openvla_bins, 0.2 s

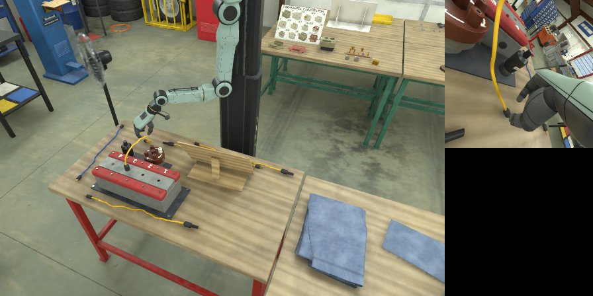R -453 -78 1753, -12 57 81, -83 39 -40, 18, tips 19 30 148, 20 83 150, 8 52 89, -13 48 79. Base. Camera 1186, -2 -74 -67

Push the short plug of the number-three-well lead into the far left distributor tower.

127 133 133 128 128 128 40 128 128 128 128 128 128 128 128 128 128 128 128 128 128 128
